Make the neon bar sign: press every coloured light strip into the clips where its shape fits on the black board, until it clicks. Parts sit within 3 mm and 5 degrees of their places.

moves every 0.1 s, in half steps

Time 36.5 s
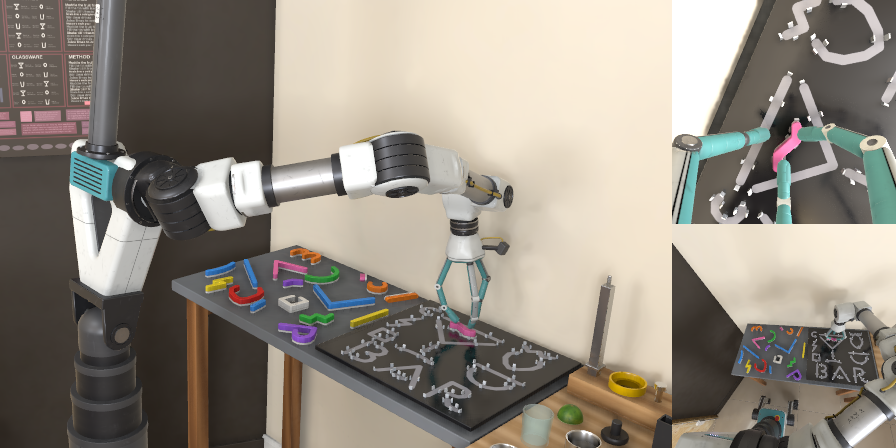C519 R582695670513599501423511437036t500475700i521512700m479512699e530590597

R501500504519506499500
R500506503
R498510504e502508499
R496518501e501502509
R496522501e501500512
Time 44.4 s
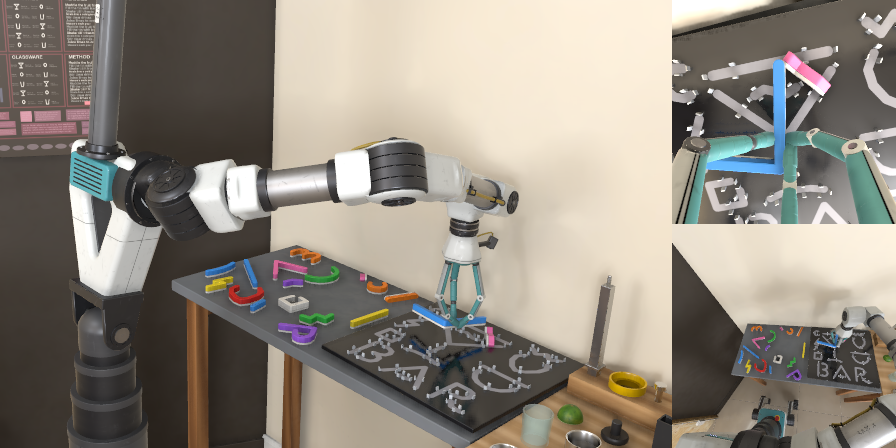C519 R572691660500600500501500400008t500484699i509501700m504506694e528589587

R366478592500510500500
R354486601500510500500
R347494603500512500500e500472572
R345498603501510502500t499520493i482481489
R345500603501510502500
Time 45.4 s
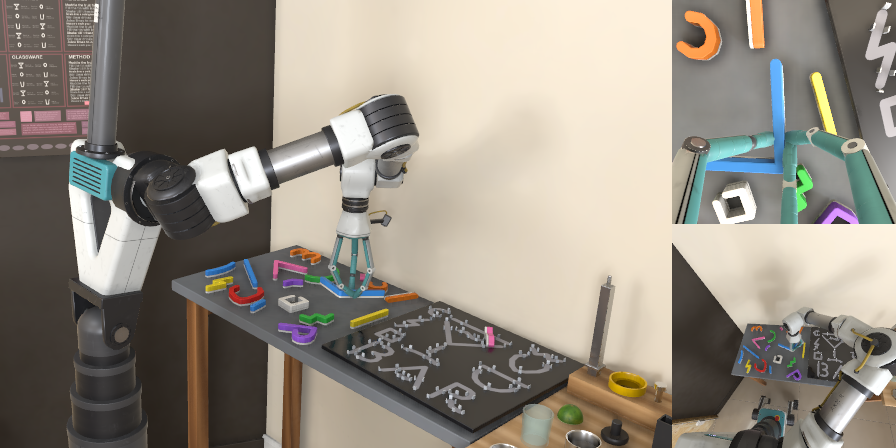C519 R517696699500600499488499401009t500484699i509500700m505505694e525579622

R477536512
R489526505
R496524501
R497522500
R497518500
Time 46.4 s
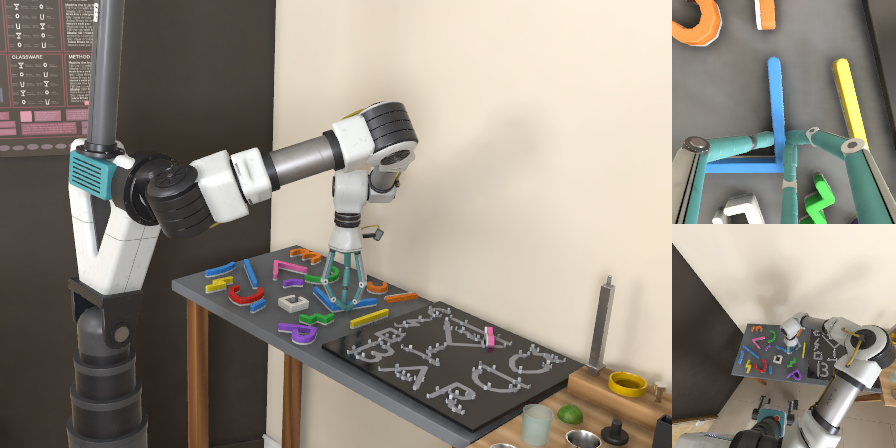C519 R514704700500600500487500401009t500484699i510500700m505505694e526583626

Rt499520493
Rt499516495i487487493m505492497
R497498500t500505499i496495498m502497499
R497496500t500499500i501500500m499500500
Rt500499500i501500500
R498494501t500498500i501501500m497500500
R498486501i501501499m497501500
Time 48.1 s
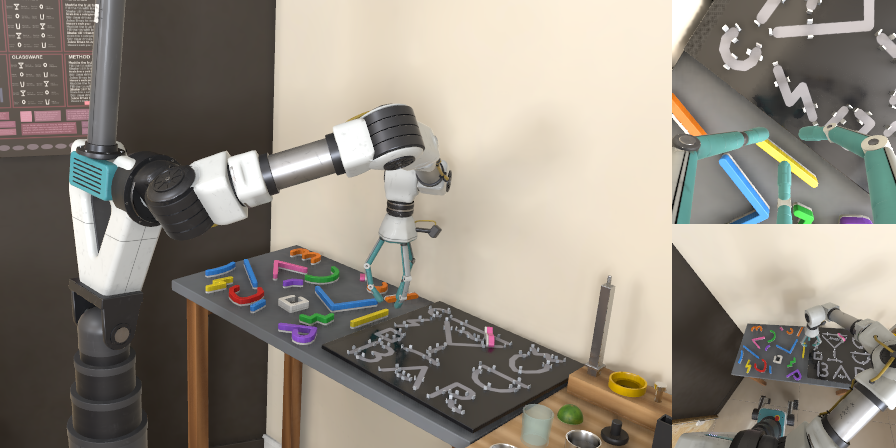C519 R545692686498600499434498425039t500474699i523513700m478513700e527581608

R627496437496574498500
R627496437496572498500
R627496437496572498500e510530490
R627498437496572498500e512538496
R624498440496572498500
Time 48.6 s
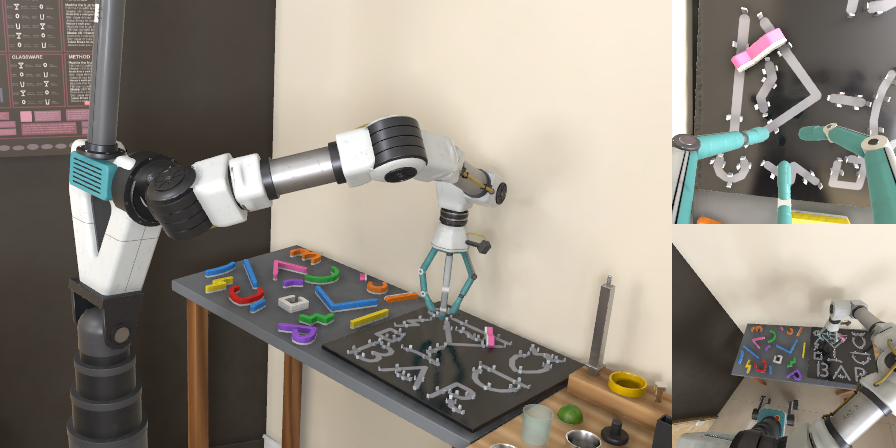C519 R572692672497600498405497469039t500474699i523513700m478513700e529585603

R611500445498564497500
R594500452498556497500
R567500466498540497500
R544498478498528497500
R522498489
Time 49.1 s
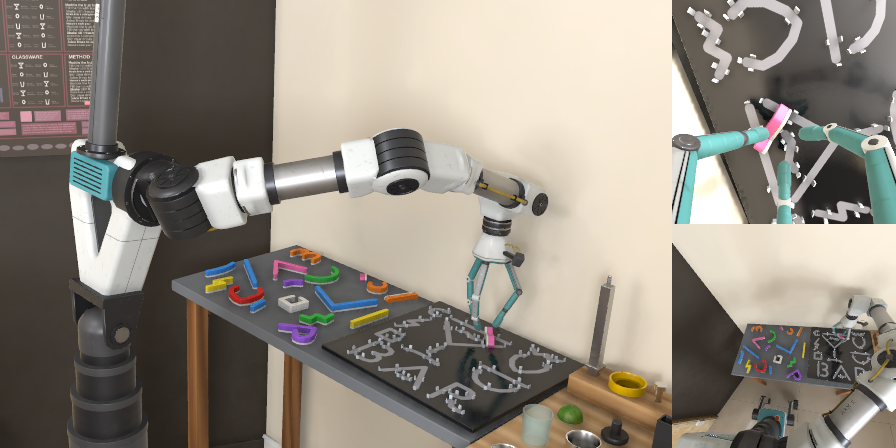C519 R590693663497600497400497506039t500474699i523513700m478513700e531591606

hold
hold
hold
hold
R492496499502502499500i499500500
R486496498503506498500t500501500
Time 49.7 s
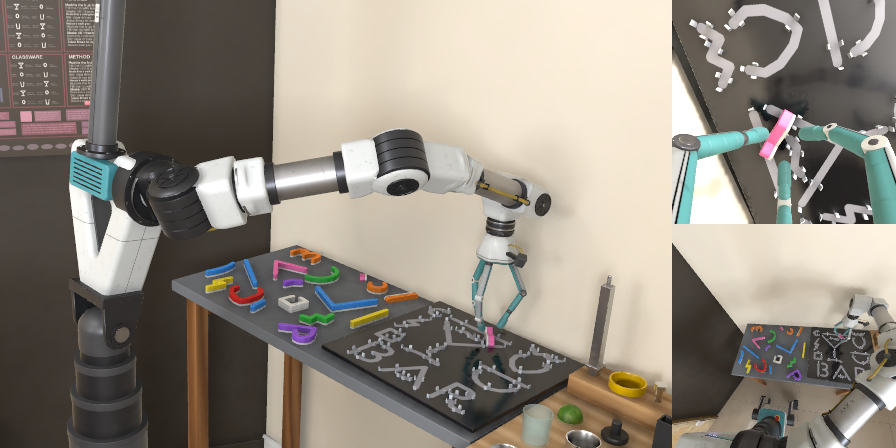C519 R592693662498600497400498509039t500474699i522513700m478513700e531591606

R478496496505510496500
R473496497505512496500
R474496499505512496500
R480496500
R487496499
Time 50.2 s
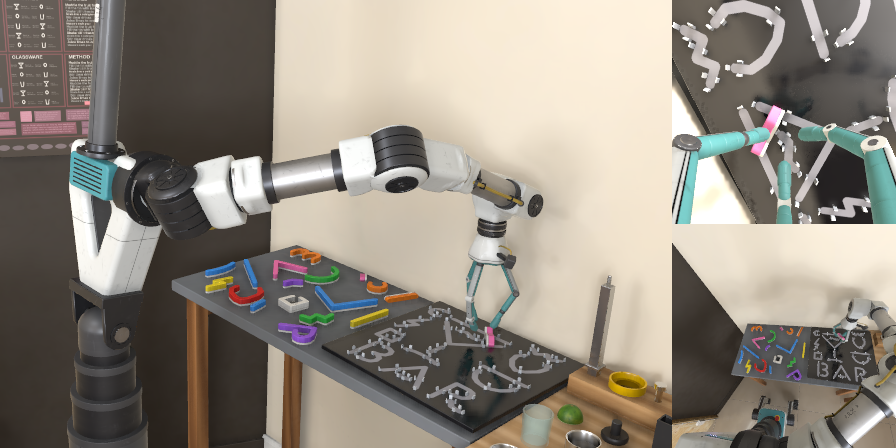C519 R588693662500600500401500516038t500475699i522513700m478513700e530588601

hold
hold
hold
hold
R495508494
R495518489500502500500
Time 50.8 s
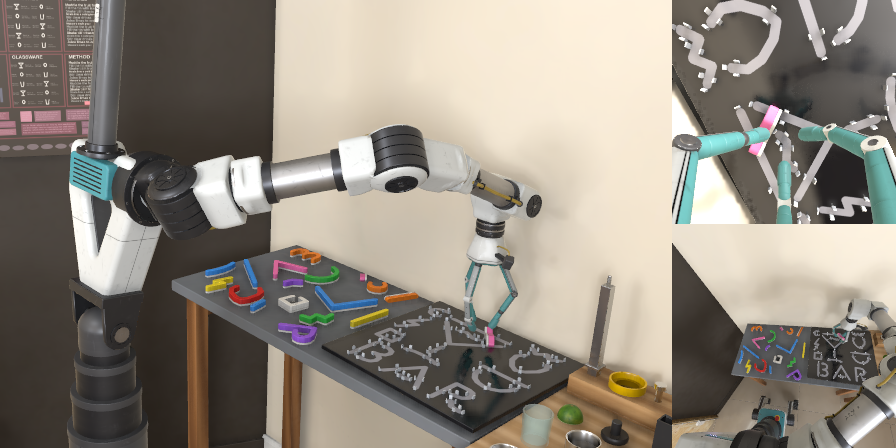C519 R587694662500600500401500516038t500475699i522513700m478513700e530588600

R495524489
R497520492
R497512492
R498504487
R497504475
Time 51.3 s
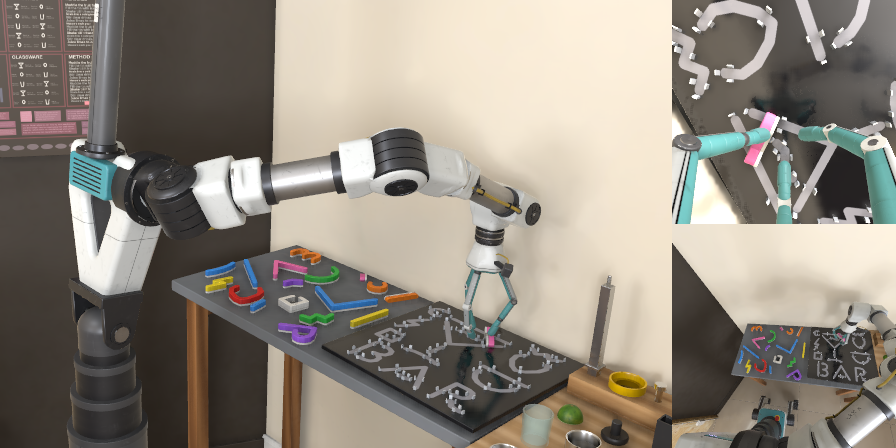C519 R587697660500600500401500517037t500476699i522513700m478513700e530589599

R496504461
R495502449
R497500441
R497496441e494510447
R495496439
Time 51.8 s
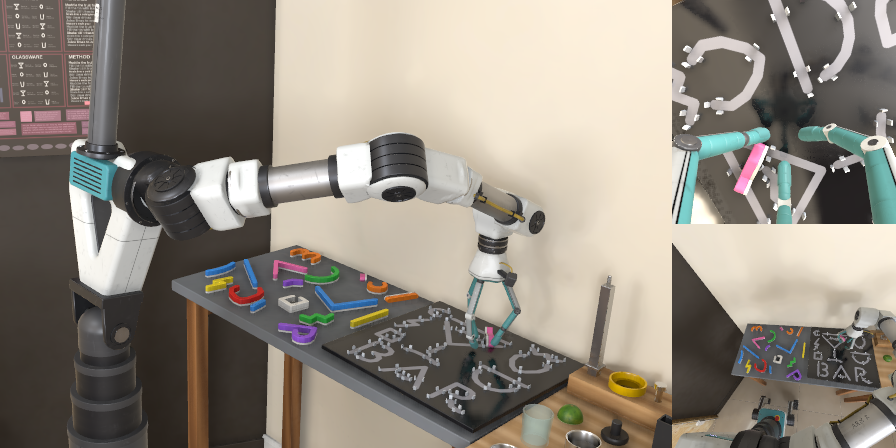C519 R587697649500600500401500517038t500475699i522513700m478513700e529589591

R496496444
R498496450
R497496462
R496494474
R497486485
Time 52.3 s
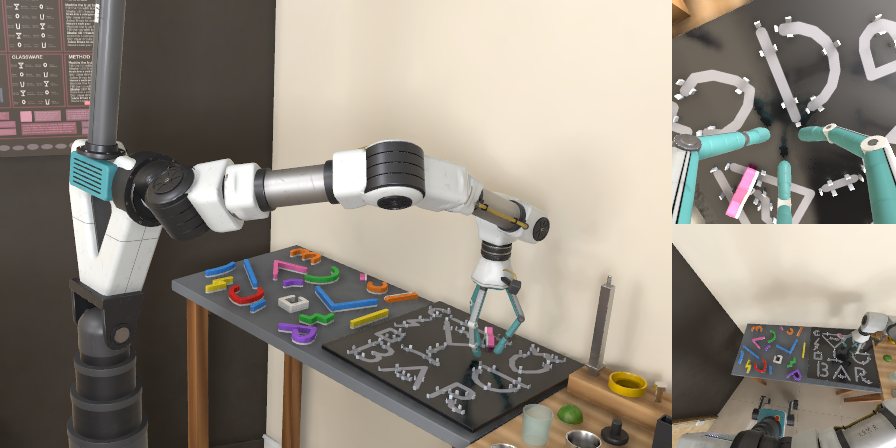C519 R587697640500600500401500517038t500475699i522513700m478513700e527590582

R495478494
R496470498
R497470500
R497478500
hold
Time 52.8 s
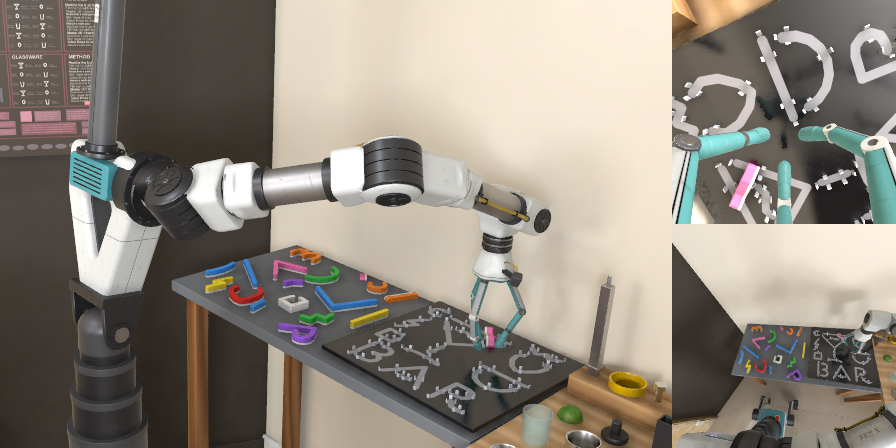C519 R587693640500600500401500517038t500475699i522513700m478513700e526588581

hold
hold
R499496516497498500500t500499500i501500500
R504496536496496501500
R512496571493494500500
R519498595488492501500
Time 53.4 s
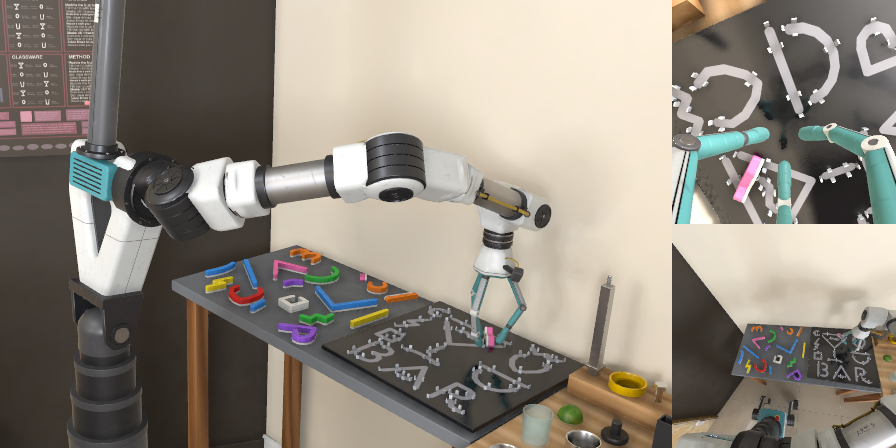C519 R588692645499600498401500515039t500474699i522513700m478513700e528587588

R519502605487490499500
R516506600488490501500
R510508572
R503508545497496500500
R500506520499498498500
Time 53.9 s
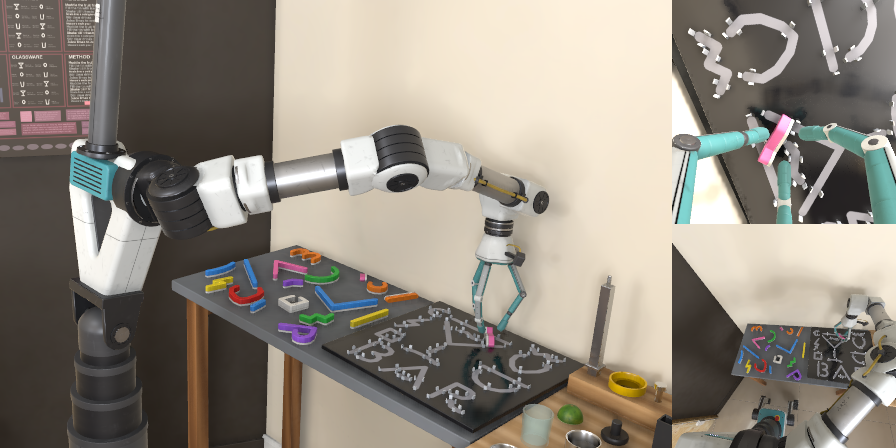C519 R592694662499600491401500510039t500474699i523513700m478513700e530590610

hold
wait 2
R497496500
hold
R497502500t500505500i495498500m504497500
R497510500
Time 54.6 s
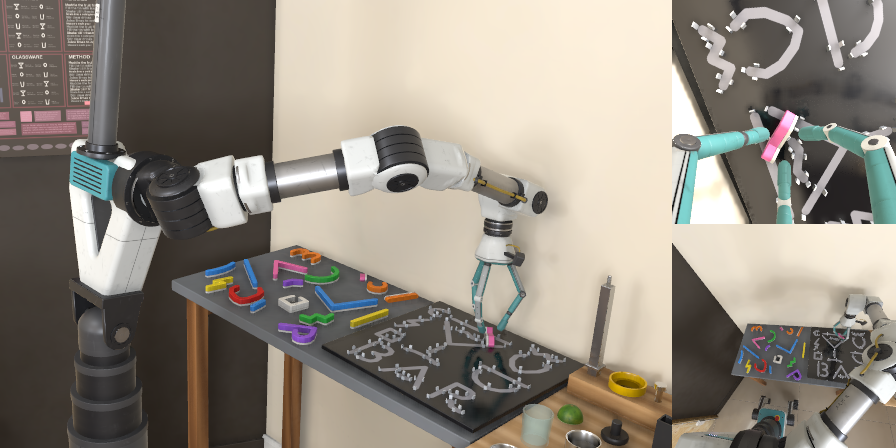C519 R592695663499600490400500510037t500475699i522512700m479513700e531591612

R497520500t500505500i495497500m504497500
R498522501t500505500i495497500m504497500
R497520500t500505500i495497500m504498500
R497512500t500505500i495497500m505498500
R496506498t500499500i500499500m504498500
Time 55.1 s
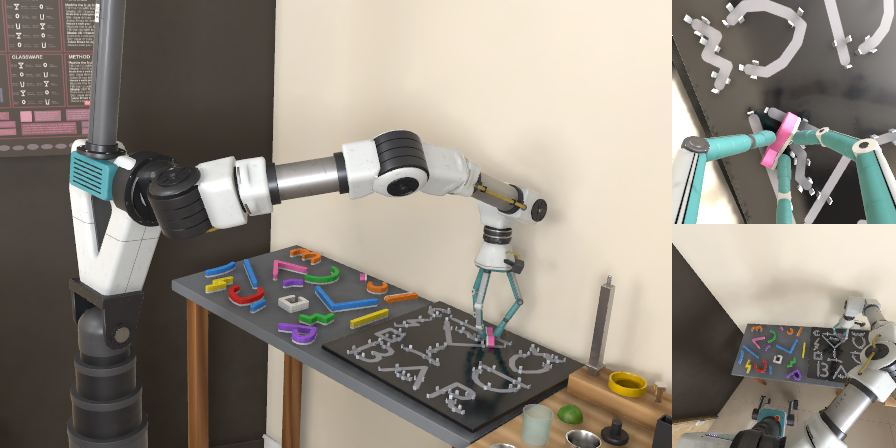C519 R593699663499600490400500510021t500482700i514509700m486509700e531593613

Rm504497500
Rm504496500
Rt500505499i495497499m503497499
Rt500512496i486492495m510493495
Rt500518494i479487491m519488491
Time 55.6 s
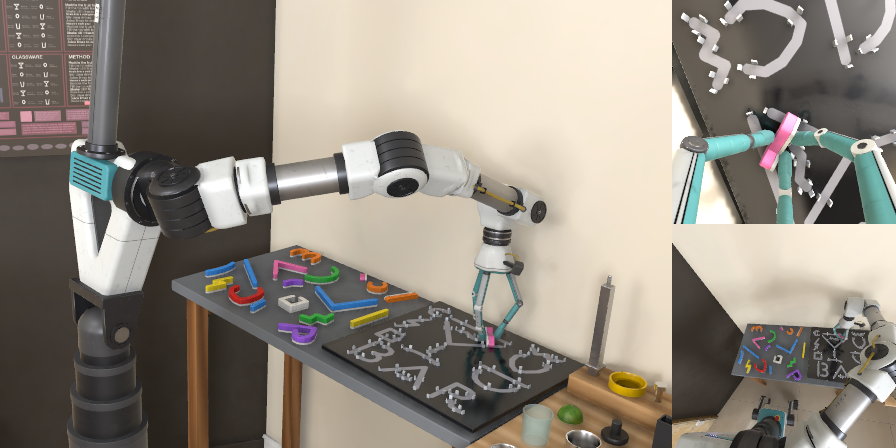C519 R593700663499600490400500509017t500482699i510508699m490508699e531593612

Rt500519493i481487491m521486490
Rt500519493i488487493m515486492
R497494500i491487495m512485494
R497490500t500518494i491486495m511485493
R497486500i492486495m511484493
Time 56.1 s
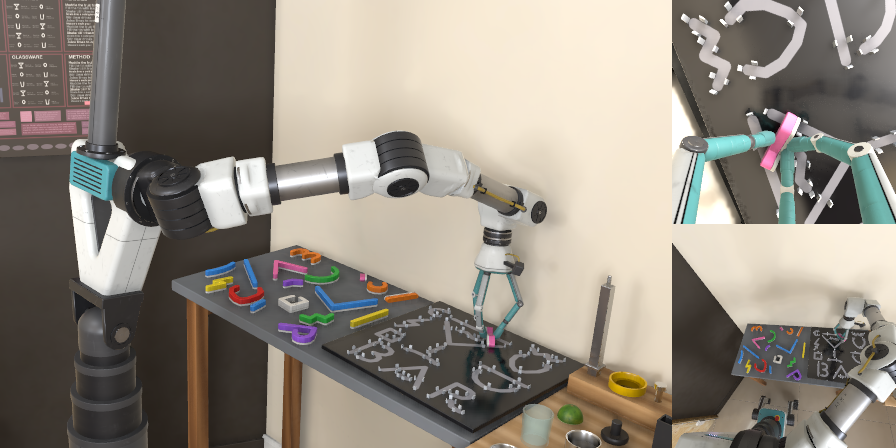C519 R593699663499600490400500510010t500483699i505507697m495507697e531593612

R496482501e502508499
R496480501i492485495m510483494
R497480500
R497484500i493485495m509483494
hold
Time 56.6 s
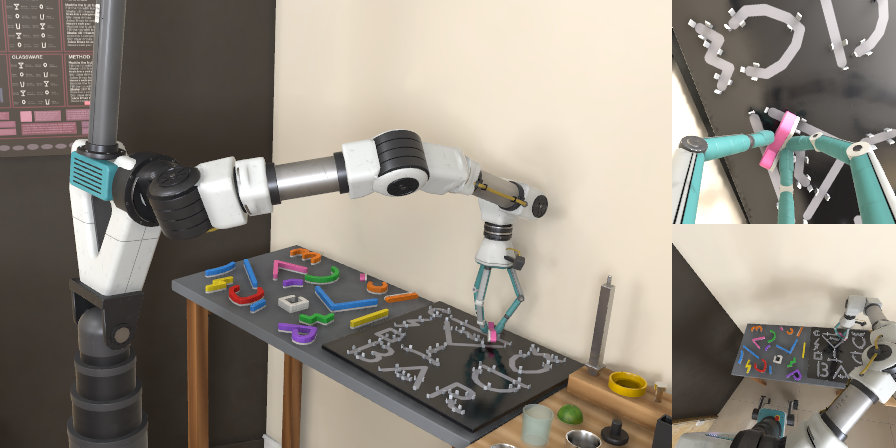C519 R593696663499600490400500509010t500481699i505505697m495506698e531592611

R496494501
Rt500520493i494486495m507484494
hold
hold
R490492490500494500500t500521493i496486496m506483494
R480490480500488500500
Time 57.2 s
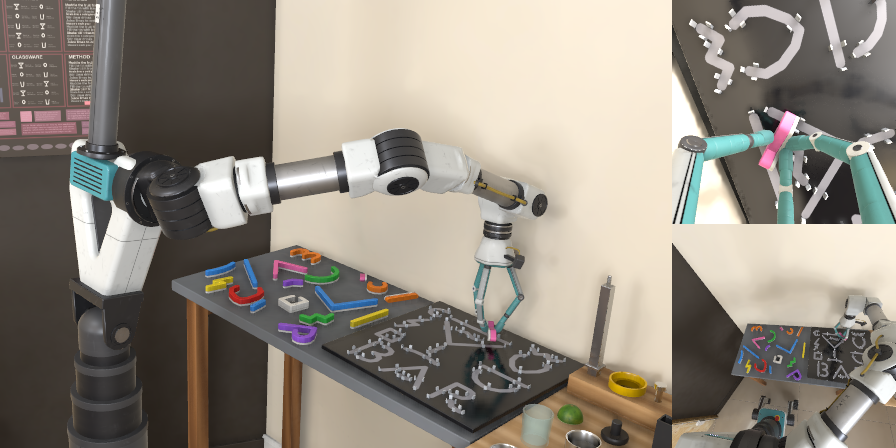C519 R592696662499600490400500508010t500481699i505505697m495505697e531592611

R462488458500478500500
R445490441500470500500
R440498437500466500500i497485496m505483495
R445508444500468500500
R460512462500476500500
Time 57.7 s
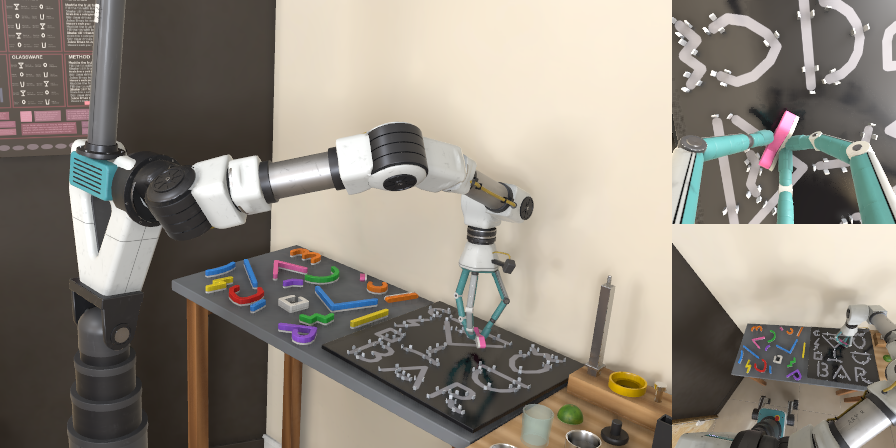C519 R583696651502600491401501487010t500481699i506505697m495505697e529586596

R476514478
R487514489498494501500
R492516496
R496514498
R497510500
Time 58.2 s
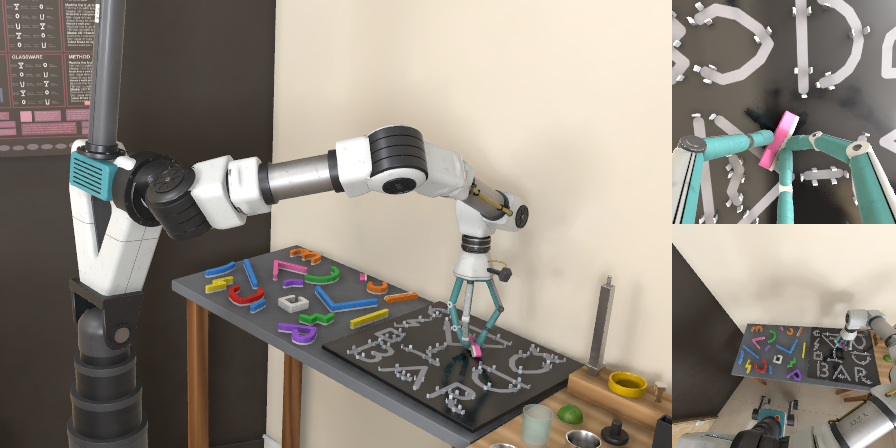C519 R581700649502600490401500483010t500481699i506505697m495505697e528586594

Rt499522492i498485496m505484495
hold
hold
Rt500511497i499493499m503492498
R497496500t500500501i499500500m500499500
Rt500499500i501500500m499500500
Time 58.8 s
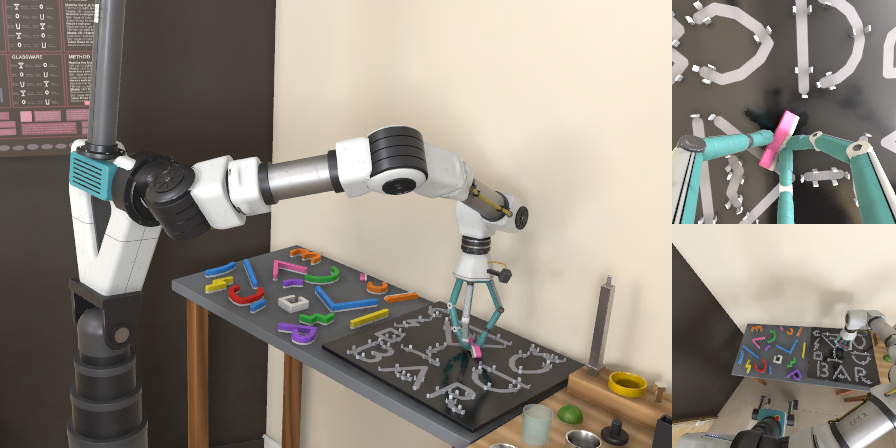C519 R581700649502600490401500483011t500480699i506505698m495505698e529587594

R497494500t500499500i502500500m498501500
R497486500t500499500i503500500m498501500e502508496
R497476500500496500500t500498500i503501500m497501500
R502464499503478500500t500493500i513506501m487505501
R506460495505456504500t500493500m487505501
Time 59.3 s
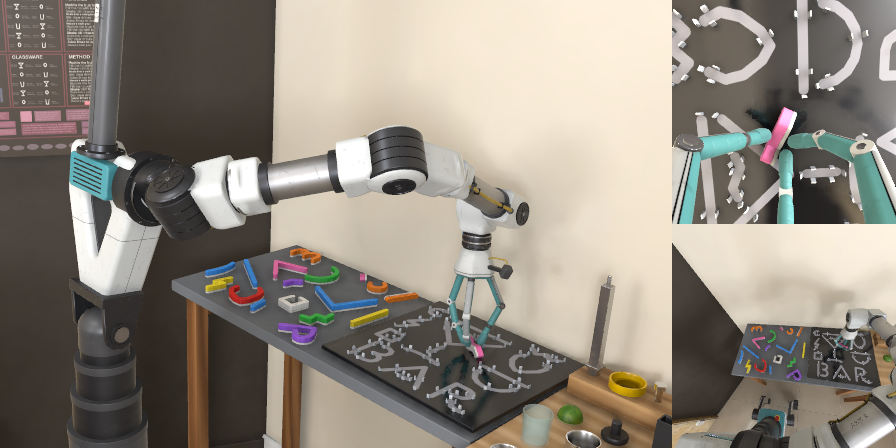C519 R581697650502600491402500480022t500475700i511508698m490508698e528586592

R514466492505430506500t500497500
R520476490506414508500t500502500i504502501m496502501
R522486489507404507500t500504500
R521494488507402507500
R519498489508408504500m499500500
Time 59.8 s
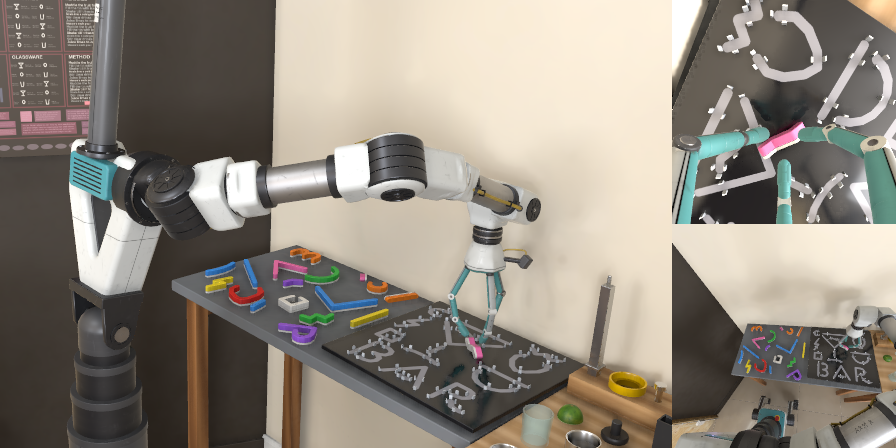C519 R585693648501600496430498429037t500475700i521512699m479512700e528589587

R516500491507422503500e505530486
R511500495506442501500e506528491
R505500496503460500500
hold
hold
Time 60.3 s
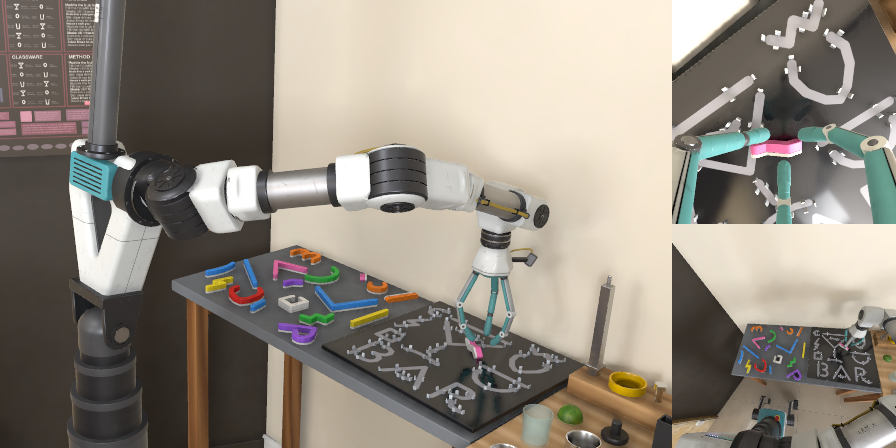C519 R588693647500600500464499407037t500475700i521513699m478512699e529592585

hold
hold
R499506498502496499500
R502516496502494499500
R502522496
R499518498
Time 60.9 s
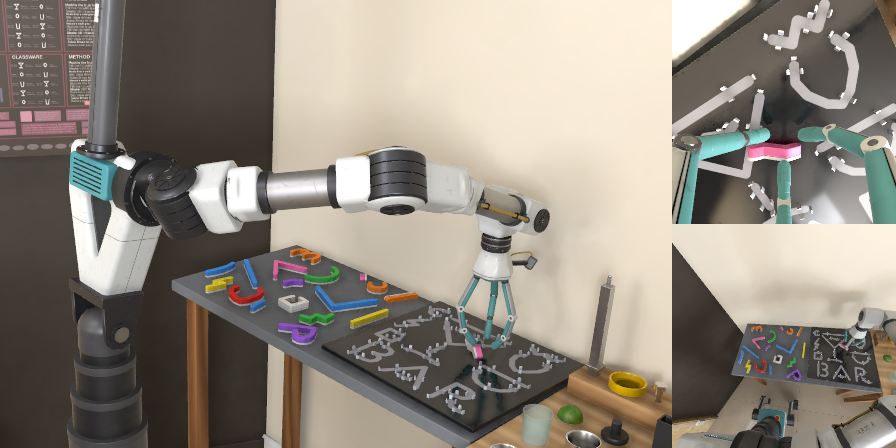C519 R588696646500600500467500406037t500475700i521513699m478512699e529593585

R490510500
R483508497
R478510496
R476512495m496501502
R475514493m494501503
